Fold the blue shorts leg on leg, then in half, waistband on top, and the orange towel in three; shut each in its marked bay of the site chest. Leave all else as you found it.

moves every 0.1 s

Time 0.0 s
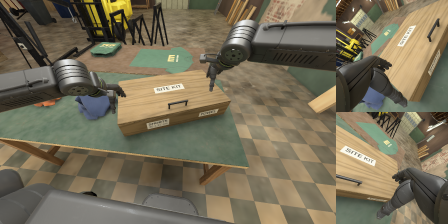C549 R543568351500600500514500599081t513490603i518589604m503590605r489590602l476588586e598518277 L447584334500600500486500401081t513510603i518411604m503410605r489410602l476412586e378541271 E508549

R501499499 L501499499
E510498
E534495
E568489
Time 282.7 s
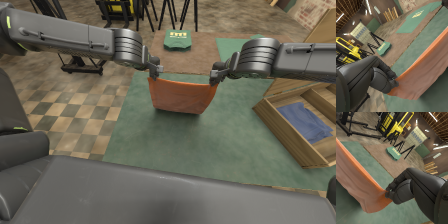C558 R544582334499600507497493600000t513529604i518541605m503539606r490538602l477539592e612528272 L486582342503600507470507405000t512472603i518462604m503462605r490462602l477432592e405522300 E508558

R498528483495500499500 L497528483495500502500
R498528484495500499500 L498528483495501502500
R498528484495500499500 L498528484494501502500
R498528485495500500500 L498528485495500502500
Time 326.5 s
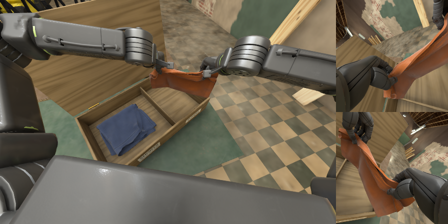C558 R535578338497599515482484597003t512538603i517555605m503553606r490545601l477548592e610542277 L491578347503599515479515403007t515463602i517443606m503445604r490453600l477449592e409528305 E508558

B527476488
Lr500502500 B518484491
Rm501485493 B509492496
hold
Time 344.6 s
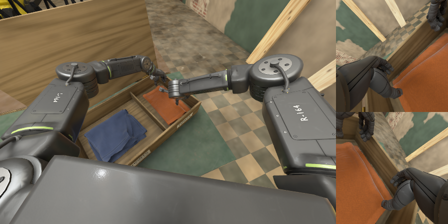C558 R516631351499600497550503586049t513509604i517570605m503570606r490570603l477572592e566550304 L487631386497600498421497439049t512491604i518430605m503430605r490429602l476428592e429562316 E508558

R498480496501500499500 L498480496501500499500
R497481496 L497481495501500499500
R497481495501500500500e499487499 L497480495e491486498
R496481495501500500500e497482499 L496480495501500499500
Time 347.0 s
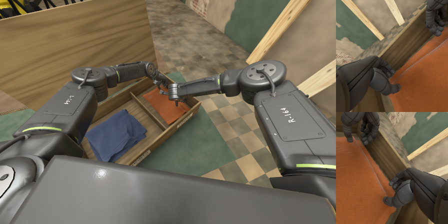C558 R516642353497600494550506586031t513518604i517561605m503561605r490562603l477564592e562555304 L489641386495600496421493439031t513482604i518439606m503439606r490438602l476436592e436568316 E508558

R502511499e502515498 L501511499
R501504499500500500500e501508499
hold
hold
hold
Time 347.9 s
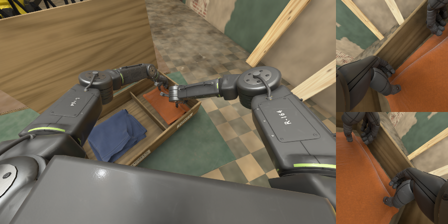C558 R517645354497600494550507586031t513517604i517561605m503561605r490562603l477564592e563559304 L490645387495600496421494439032t513483605i518438606m503439606r490438602l476436592e439570316 E508558

R502510501 L504510501
R502511500e499513498 L502511499
R501512499e500516497 L502511499
R501511499e500516497 L501511498m500497500
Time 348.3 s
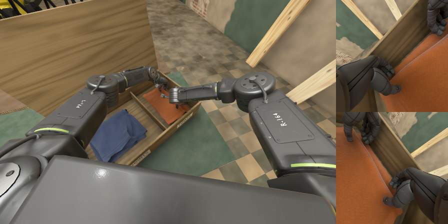C558 R517649354497600494550507586031t513517604i517561605m503561605r490562603l477564592e563563303 L491649388495600496421494439031t513483605i518438606m503441606r490438602l476436592e444574315 E508558

R501510499 L502509498
R501507499 L501507498
R501505499 Lm500496500
Lm500495500
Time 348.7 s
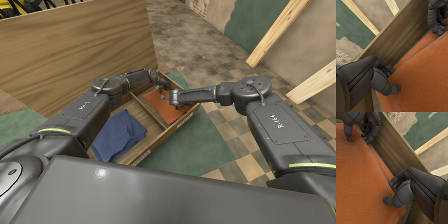C558 R517652354497600494550507586031t513517604i517561605m503561605r490562603l477564592e562566303 L491652388495600496421494439031t513482605i518438606m503440605r490438602l476436592e446576315 E508558

hold
Lm500495500
hold
Lt499501500m500495500
Rt499499501 Lm500494500
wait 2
R502500500t499499500 Lt500502500m500494500
hold
Lm500493500
Lm499493501
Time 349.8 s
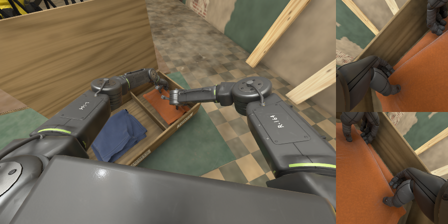C558 R517652354497600494550507586032t513517605i517561605m503561605r490562603l477564592e563566303 L491652388495600496421494439032t513483604i518438606m504439605r490438602l476436592e446577315 E508558

hold
Rt500506500i500495500m500495500r500494500l500496500 Lt500496501i500507500m500502501r500505500l500504500
Lt500496500m500504500
Rt500506500i500495500m500494500r500494500l500496500 Lt500495500i500507500m500505500r500505500l500505500
R501500499t500506500i500495500m500494500r500494499l500495500 Lt500494500i500507500m500505500r500505500l501505500
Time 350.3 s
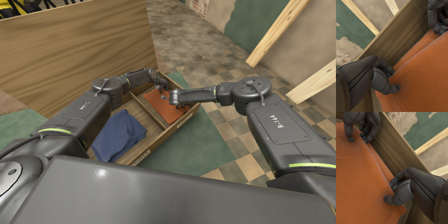C558 R517652354497600494550507586023t513521605i517556605m503556606r490556603l477560592e562566303 L491652388495600496421494439024t512480605i518445606m503443605r490443602l476441592e446577314 E508558

Rt500506499i500495500m500494500r500494500l500495500 Li500507500m500505500r500505500l501506500
Rt500507499i500495500m500494500r500494500l500495500 Lt500494500i500508499m500505500r500505500l500506500
Rt500507500i500494500m500494500r500495500l500494500 Lt500493499i500508499m500505500r500505500l500505500
Rt500506500i500494500m500494500r500494500l500494500 Lt500492499i500508499m500505500r500505500l500506500
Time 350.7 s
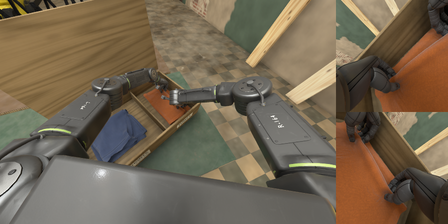C558 R517652354497600494550507586012t513525605i517551606m503549606r490549602l476553592e562566303 L491651388495600496421493439014t512477605i518453606m503449605r490449602l477448592e446576315 E508558

Rt500507499i500494499m500494499r500494500l500494500 Lt501492499i500507499m500505500r500505500l500506500
Rt500509499i500493499m500493499r500494500l501494500 Li500507499m500506500r500505500l500506500
Ri500493499m500493499r500494500l501494500 Lt501497499i499507498m500506499r500505500l500506500
Rt499504500r500494500l500494500 Lm500506499r500505500l500506500
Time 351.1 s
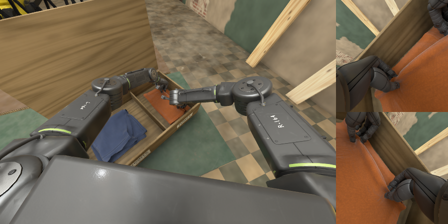C558 R517652354497600494550507586004t513528606i518546606m503544606r489542603l477545592e562566303 L491651388495600496421493439008t512476605i518457606m503454606r490455602l476455592e446576315 E508558

Rt499502499i500493499m500494499l500494499 Lm500506499r500505500l500506499
Rr500497499 Lm500506499r500505500
Ri500493498 Lm500506499r500504500
Rt501525491i499490495m501494496 Lt502478493i499510496m501506497
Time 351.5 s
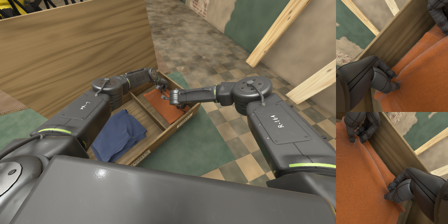C558 R517652354497600494550507586003t513526606i518543606m502541606r489538602l477540591e562566303 L491651388495600496421493439007t512477605i518458605m503458607r489461603l476460591e446576314 E508558

Rt504541479i498482490m502490493 Lt505461481i498519490m501510493
Rt507551465i497475484m502486490 Lt508452469i497526484m502514490
Ri497474485
Lm500514491
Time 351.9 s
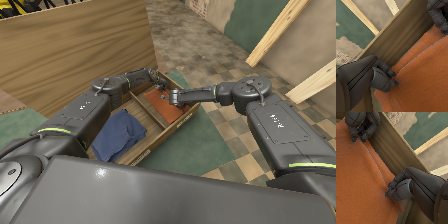C558 R517652354497600494550507586000t513531605i518544606m503543606r489539602l477540591e562566303 L491651388495600496421493439001t512472604i518458605m503458605r489461603l476460591e446576315 E508558

Rt507546466m502483490 Lt508456470i496527483m502515491
Ri497473484
Lt508456470
Lt508455470i496528483
Lm502515491
hold
Lt508455469i495529482m502516491
R500499499501500500500 L500498499
R500496499502500499500 L500495499501500499500
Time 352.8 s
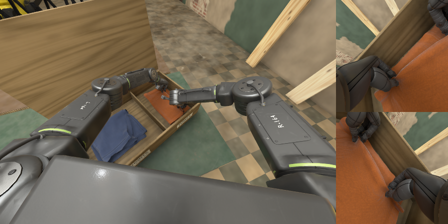C558 R517652354497600494550506586000t513531605i518543606m503543607r489539602l477540591e562566303 L491651388495600496421493439001t513471604i518458606m503458606r489461603l476460591e446576315 E508558

R501493499503500498500 L500493499502500497500m502517490
R501492499504500498500 L500491499503500496500
R502492500505500497500 L500491499504500495500
R502492500506500497500 L501491498505500494500
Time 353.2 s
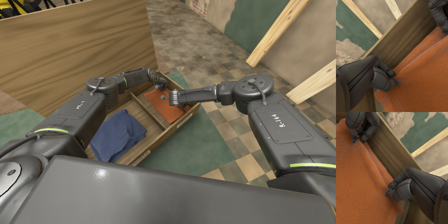C558 R518649354499600499550501586000t513531605i518544606m503543607r489539602l477540591e563565303 L491649388499600499421498439000t513471604i519458606m503459606r489461603l476460591e442575314 E508558

R504493501507500496500 L502492499505500494500
R505494502507500496500 L502493499505500494500
R504496502506499496500t507546466 L502495500504500495500
R504498502504500497500 L502497500503500495500
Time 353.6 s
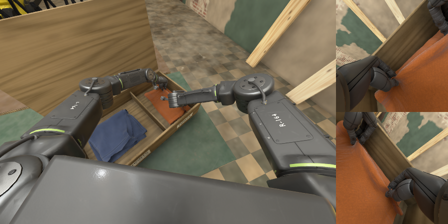C558 R519647355504600507550492586000t513531605i518544606m503543607r489539602l477540591e562564303 L492647388506600505421507439000t513471604i519457606m503459606r489461603l476460591e437576314 E508558

R503498501503500498500 L502498500502500497500
R502499500 L501498499
hold
hold
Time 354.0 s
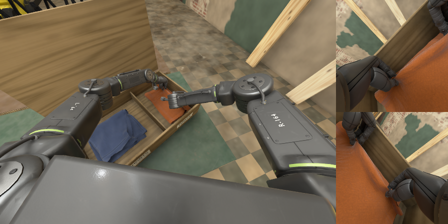C558 R520647356506599509550489586000t513531605i518544606m502543607r489539602l477540591e562564303 L492647389508599506421510439000t513471604i519457606m503459606r489461603l476460591e436576313 E508558

hold
hold
R500499498
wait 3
R501497499 L500497498
R501495499 L501495498
R501491499 L501492499
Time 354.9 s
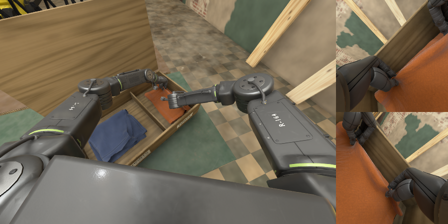C558 R519646356506599509550489586000t513531605i518544606m502543607r489539602l477540591e562563303 L492646389508599506421510439000t513471604i519457606m503459606r489461603l476460591e436576313 E508558

R501489499 L502490499
R502488499 L502489499
R502488499 L502489499
R502488500 L501489499
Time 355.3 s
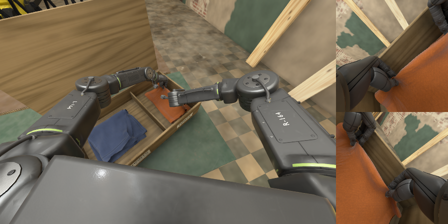C558 R520643356506599509550489586000t513531605i518544606m502543607r489539602l477540591e564561303 L493643389508599506421510439000t513471604i519457606m503459606r489461603l476460591e435574314 E508558

R501487500e501490501 L501490500
R501487500 L501490500
R502487500 L502490500
R503488500 L502490500
